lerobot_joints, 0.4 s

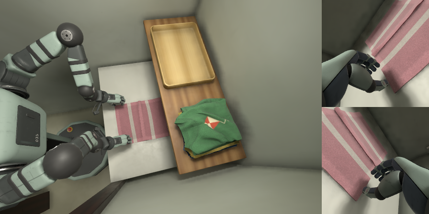R joints 124 -6 29 127 36 39 23, 444 -85 59, 8 -1 -100, 99 7 8, 34, tips 12 16 104, 18 62 105, 3 62 105, -11 63 102. L joints 113 22 43 129 54 46 9, 442 135 57, 7 0 -100, -100 1 -7, 33, tips 12 -16 104, 18 -62 105, 3 -62 105, -11 -63 102. Torso joints 688. Base. Camera 539 -209 965, 16 29 -94, 97 -22 10
{"right_j1.pos": 124.4, "right_j2.pos": -6.1, "right_j3.pos": 29.1, "right_j4.pos": 126.6, "right_j5.pos": 36.5, "right_j6.pos": 38.9, "right_j7.pos": 23.3, "right_grip.pos": 42, "right_thumb_x.pos": 12.1, "right_thumb_y.pos": 16.1, "right_thumb_z.pos": 104.3, "right_index_x.pos": 17.7, "right_index_y.pos": 62.0, "right_index_z.pos": 105.2, "right_middle_x.pos": 3.4, "right_middle_y.pos": 62.5, "right_middle_z.pos": 105.0, "right_ring_x.pos": -10.6, "right_ring_y.pos": 62.6, "right_ring_z.pos": 102.1, "left_j1.pos": 112.7, "left_j2.pos": 21.6, "left_j3.pos": 43.3, "left_j4.pos": 129.1, "left_j5.pos": 53.8, "left_j6.pos": 45.9, "left_j7.pos": 8.9, "left_grip.pos": 41, "left_thumb_x.pos": 12.4, "left_thumb_y.pos": -16.2, "left_thumb_z.pos": 104.4, "left_index_x.pos": 18.0, "left_index_y.pos": -61.9, "left_index_z.pos": 105.0, "left_middle_x.pos": 3.3, "left_middle_y.pos": -62.1, "left_middle_z.pos": 105.3, "left_ring_x.pos": -10.8, "left_ring_y.pos": -62.7, "left_ring_z.pos": 102.5, "t1.pos": 688.2, "forward.pos": 0.0, "left.pos": 0.0, "turn_left.pos": 0.0}

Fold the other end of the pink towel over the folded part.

{"right_j1.pos": 121.9, "right_j2.pos": -8.7, "right_j3.pos": 29.5, "right_j4.pos": 127.7, "right_j5.pos": 40.5, "right_j6.pos": 40.4, "right_j7.pos": 31.1, "right_grip.pos": 42, "right_thumb_x.pos": 12.6, "right_thumb_y.pos": 15.8, "right_thumb_z.pos": 103.9, "right_index_x.pos": 17.7, "right_index_y.pos": 61.8, "right_index_z.pos": 105.2, "right_middle_x.pos": 3.5, "right_middle_y.pos": 62.9, "right_middle_z.pos": 104.8, "right_ring_x.pos": -10.5, "right_ring_y.pos": 62.1, "right_ring_z.pos": 102.3, "left_j1.pos": 110.6, "left_j2.pos": 19.9, "left_j3.pos": 42.3, "left_j4.pos": 130.3, "left_j5.pos": 55.0, "left_j6.pos": 48.3, "left_j7.pos": 12.3, "left_grip.pos": 42, "left_thumb_x.pos": 12.2, "left_thumb_y.pos": -16.2, "left_thumb_z.pos": 104.7, "left_index_x.pos": 18.1, "left_index_y.pos": -62.6, "left_index_z.pos": 105.0, "left_middle_x.pos": 3.3, "left_middle_y.pos": -62.1, "left_middle_z.pos": 105.3, "left_ring_x.pos": -10.8, "left_ring_y.pos": -62.8, "left_ring_z.pos": 102.4, "t1.pos": 688.3, "forward.pos": 0.1, "left.pos": 0.0, "turn_left.pos": 0.0}
